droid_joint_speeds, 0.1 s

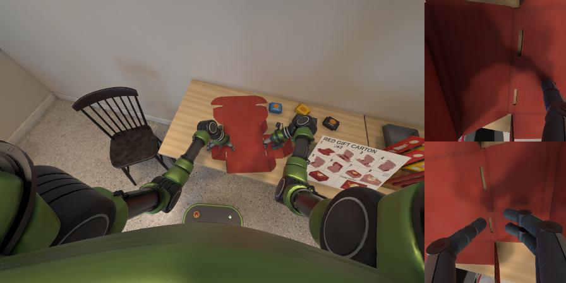R joints 22 15 73 43 -108 70, 513 -300 842, -2 13 -99, 8 -99 -13, 25, tips 0 -21 145, 12 20 147, -12 21 146. L joints -22 10 77 39 -74 105, 491 -19 815, 0 -1 -100, -1 -100 1, 126, tips 0 77 145, 12 -74 147, -12 -74 147. Torso joints 715. Base. Camera 94 3 1700, 44 3 -90, 7 -100 0

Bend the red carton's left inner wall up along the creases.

[0.00, 0.03, -0.21, -0.05, 0.13, -0.17, 0.80, 0.000, 0.000, 0.000, 0.000, 0.000, 0.000, 0.000, 0.000, 0.000, -0.09, 0.01, 0.08, -0.23, -0.05, 0.18, 0.07, 0.000, 0.000, 0.000, 0.000, 0.000, 0.000, 0.000, 0.000, 0.000, 0.000, 0.000, 0.000, 0.00]
